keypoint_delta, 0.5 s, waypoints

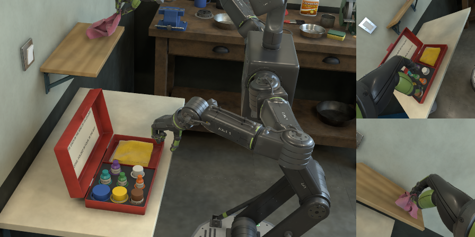R -193 686 1863, -56 83 6, -82 -56 9, 0, tips 17 42 123, 25 53 125, 7 52 124, -10 43 56, -22 42 51. L 6 911 1295, -7 100 6, 71 10 -70, 39, tips 15 -20 125, 23 -74 125, 6 -74 125, -10 -40 66, -22 -40 59. Base. Camera 1965, 3 53 85, 100 -5 0

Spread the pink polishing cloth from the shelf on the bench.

R509454492501500501501500501t501516493i497490496m499493496r500499500l501500501 L500500500503500496497500503t500500500i500501500m500500500r500500500l500500499 B500499500
